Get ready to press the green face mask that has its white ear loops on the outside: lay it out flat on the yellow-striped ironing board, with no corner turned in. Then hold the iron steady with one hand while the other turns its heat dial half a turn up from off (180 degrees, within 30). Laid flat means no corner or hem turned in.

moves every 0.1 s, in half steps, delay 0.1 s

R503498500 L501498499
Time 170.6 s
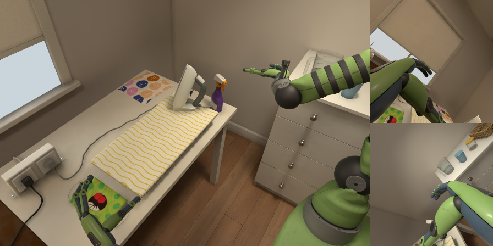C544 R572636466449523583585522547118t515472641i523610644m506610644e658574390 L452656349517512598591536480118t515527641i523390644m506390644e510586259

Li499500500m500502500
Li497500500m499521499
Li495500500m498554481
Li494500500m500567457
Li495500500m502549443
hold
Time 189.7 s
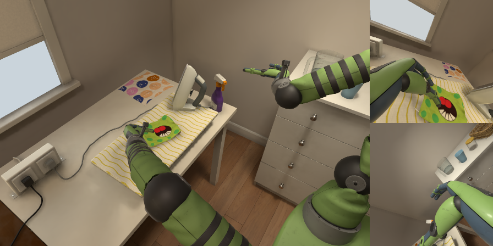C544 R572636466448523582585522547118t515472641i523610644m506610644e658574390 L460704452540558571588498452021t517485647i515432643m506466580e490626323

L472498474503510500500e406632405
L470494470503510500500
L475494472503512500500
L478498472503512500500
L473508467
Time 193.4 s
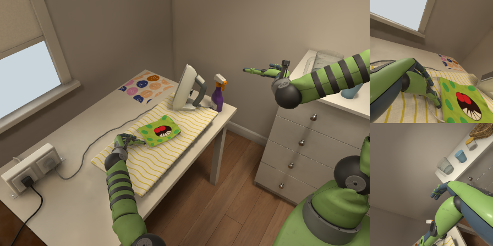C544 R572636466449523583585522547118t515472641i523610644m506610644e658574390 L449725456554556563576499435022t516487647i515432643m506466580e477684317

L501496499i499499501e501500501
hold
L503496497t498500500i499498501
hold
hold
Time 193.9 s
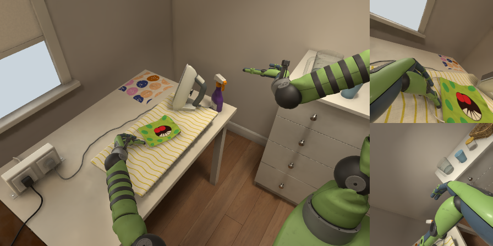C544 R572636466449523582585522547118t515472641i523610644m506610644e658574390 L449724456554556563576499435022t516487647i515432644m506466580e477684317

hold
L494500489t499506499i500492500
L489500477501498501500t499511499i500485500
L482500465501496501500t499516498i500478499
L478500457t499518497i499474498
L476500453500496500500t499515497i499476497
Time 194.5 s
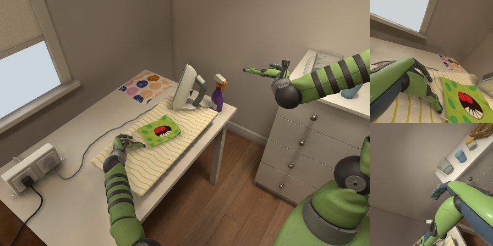C544 R572636466449523582585522547118t515472641i523610644m506610644e658574390 L447725452553556564577500436044t516500645i515414643m506466581e475684314

L475498449500496500500t499511497i499483498
L471498442500494500500t499508498
L468498439t499503499i500499501
L469498438500494500500t500494502i501514503m500500498
L468498436t500484504i501526502m500500496
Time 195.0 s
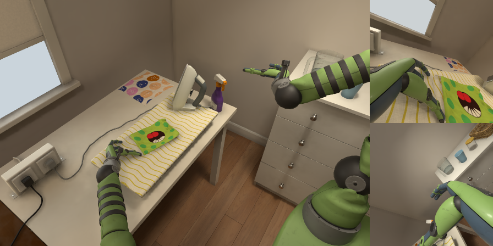C544 R572636466448523582585522547118t515472641i523610644m506610644e658574390 L441725442551556565579500439066t516512643i515395642m506466581e471683304

L466498435501494501500t499473503i501533499m500500496e485504439
L465500433501494501500t498473502i501527497m500500496
L465500433t496511496i499486500m500500503
L466500435501496501500t496521491
L466500438500496500500t495525488i499480501
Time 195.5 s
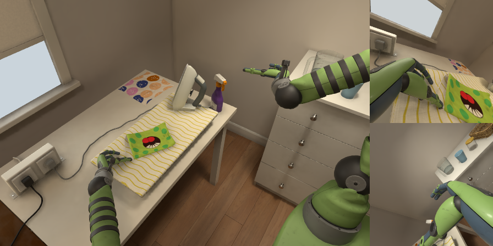C544 R572636466449523582585522547118t515472641i523610644m506610644e658574390 L434725430548556568582500442038t518496648i516418644m506466579e468682292

L472498440500496500500t496515491i499493500
L472498446500496500500t497513492i500497500
L476500450500496500500t497515492i500498500
L479500456500496500500t497516492
L482498462t497516492
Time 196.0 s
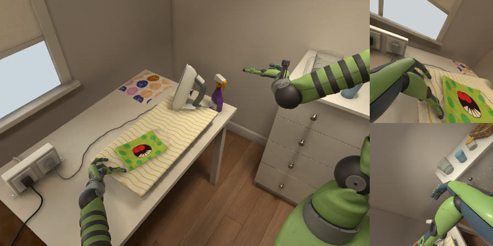C544 R572636466449523582585522547118t515472641i523610644m506610644e658574390 L428725419546556569583501445057t516507643i516405644m506466581e466682282

L489498474t497515492i499501500
L493498484
hold
Lt498509494i499501500
hold
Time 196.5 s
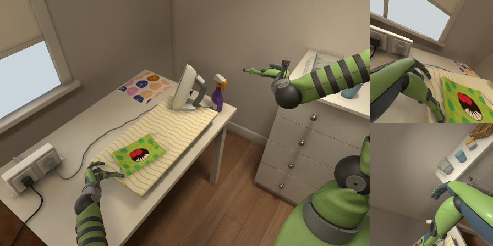C544 R572636466449523583585522547118t515472641i523610644m506610644e658574390 L426725415545556570584501446064t515515641i515406644m506466581e466681278

Lt498507495i499502500
L501488499
L501470499t498506496
L507448501t499505496e497468494
L514430506t501500500i501500500
L523424509t502497501
L527428510t501497501
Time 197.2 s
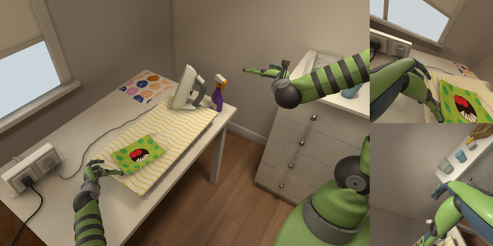C544 R572636466449523583585522547118t515472641i523610644m506610644e658574390 L426719415545556570584501446063t514515641i515407644m506466581e465677277

L524442507
Lt500499501
hold
hold
hold
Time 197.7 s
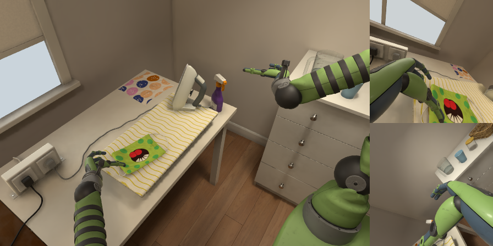C544 R572636466449523583585522547118t515472641i523610644m506610644e658574390 L430709417545556570584501446060t515512643i515407644m506466581e465668277

R479516493499494499500t500503501i500497500m500497500
R456534487496490496500t500508502i500492500m500492500
R425554481492482494500t500510502i500488500m500488500
R407566477490480493500t500510503i500488500m500488500 L501498499
R395576474489476491500t500511501i500488500m500488500
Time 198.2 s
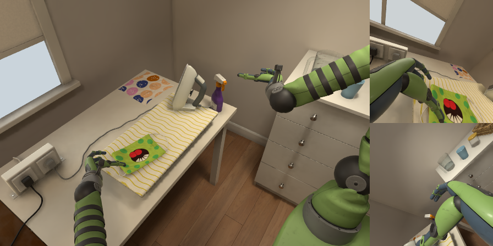C544 R562643464443527578582522552100t515483644i523598644m506598644e650573396 L430709417545556570584501446060t515512643i515407644m506466581e465668277

R390582471489474491500t500510500i500495500m500495500
R387584471487472490500t500506499i500495500m500495500
R386586470486472491500t500501502m500498500
R384586471486472491500t500507500i500490499m500494499 L503498500
R384586471487474493500t500497500i500499500m500498500
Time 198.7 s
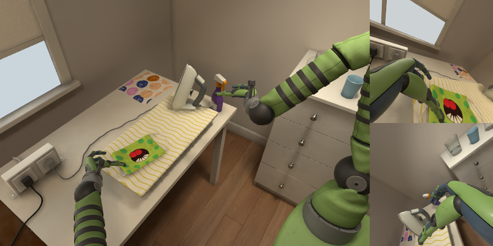C544 R538660457433538564573522565081t515492646i523587644m506589643e629576408 L430709417545556570584501446060t515512643i515407644m506466581e465667276

R383584473489474491500t500500497
R381584474489474491500
R380582478489474491500
R378582482489474491500t500503500
R378580485489476491500t500507503i500494500m500497500
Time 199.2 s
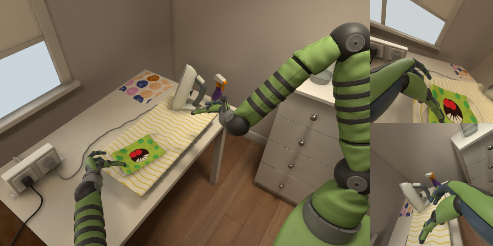C544 R516676452426546549563523574082t515492643i523589644m506589644e611583415 L430709417545556570584501446060t515512643i515407644m506466581e465667277

R376578488490476493500t500501500i500501500m500501500
R374578490490478493500i500501500m500501500
R374578490490476493500i500503500
R376578491490478493500
R378578491489478494500t500499500e415580525
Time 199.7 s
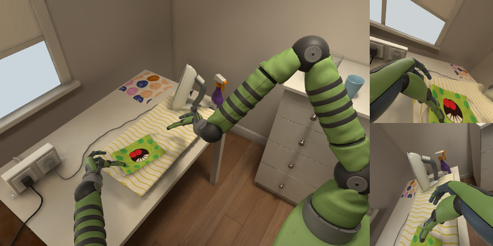C544 R490693449422553534552525581080t515494644i523588644m506589644e591595422 L430709417545556570584501446060t515512643i515407644m506466581e465667276

R394580495492482494500e422582524
R414582501493484496500
R443578505
R466568508
R486546506
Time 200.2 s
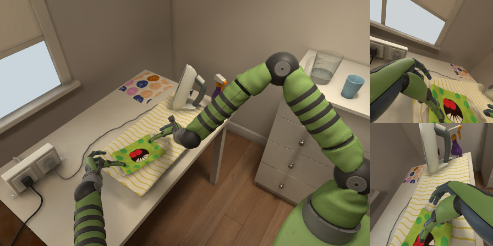C544 R471711448421558522544528585081t515493644i523589644m506589644e574612426 L430709417545556570584501446060t515512643i515407644m506466581e465667276

hold
hold
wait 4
R503496500
hold
hold
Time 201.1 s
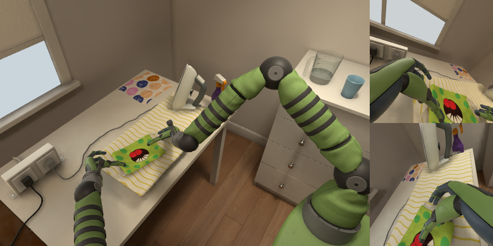C544 R470714449421557522544528585081t515493644i523589644m506589644e573614427 L430709417545556570584501445060t515512643i515407644m506466581e465667276

R503500500
R503506500
R503510500
R503514500
R503514500
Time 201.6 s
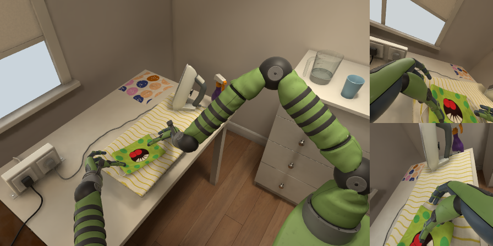C544 R470715449421557522544528585081t515493644i523589644m506589644e573615427 L430709417545556570584501445060t515512643i515407644m506466581e465667276

R503514500
R503512500
R503512500
R503512500
R501514499
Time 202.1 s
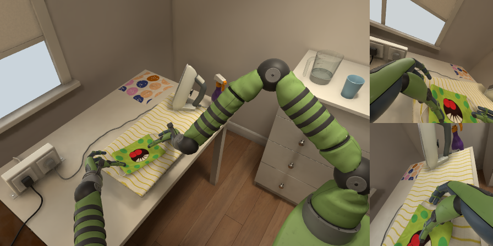C544 R470718449421557522544528585081t515493644i523589644m506589644e571616427 L430709417545556570584501445060t515512643i515407644m506466581e465667276

R501514499
R501514499
R503512500
R503498500
hold
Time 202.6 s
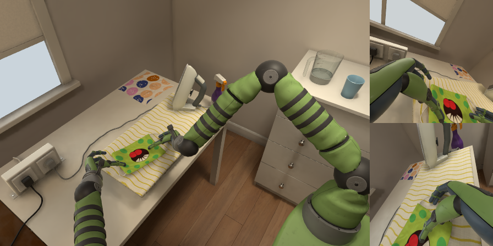C544 R470720449421557522544527586080t515493644i523589644m507587643e570618427 L430709417545556570584501445060t515512643i515407644m506466581e465667276

hold
Rm499502501
hold
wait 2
R510500510m499502500
R517500523
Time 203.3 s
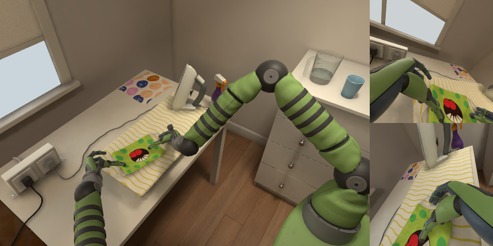C544 R470720449421557522544528585081t515493644i523589644m506588644e570618427 L430709417545556570584501446060t515512643i515407644m506466581e465667276

R525500537
R529500547
R531500554
R532500558
R535500561m500504501
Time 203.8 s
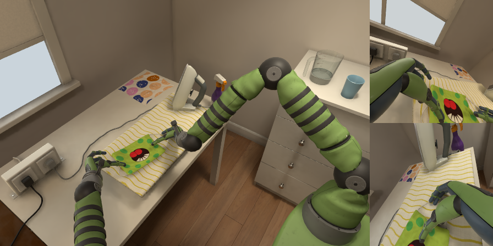C544 R474720455421557522544528585080t515493644i523589644m506587643e574617430 L430709417545556570584501445060t515512643i515407644m506466581e465667276

R535500561
R535500561
R535500561m499504501
R534500560m499504501
R534500557
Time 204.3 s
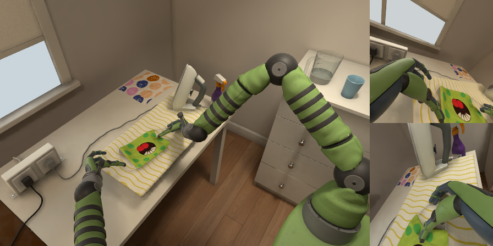C544 R480720467421557522544528585080t515493644i523589644m506588644e580615434 L430709417545556570584501445060t515512643i515407644m506466581e465667276

R529500552
R527500544m499505501
R518500530m499505500
hold
hold
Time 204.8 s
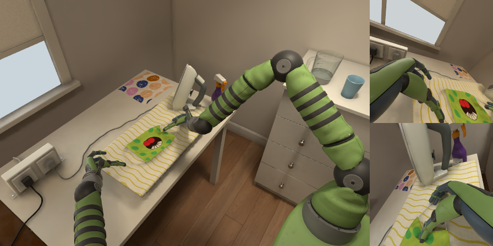C544 R486720476421557522544528585081t515493644i523589644m506588644e585615437 L430709417545556570584501445060t515512643i515407644m506466581e465667276

hold
hold
R500478497
R500456492
R507432482
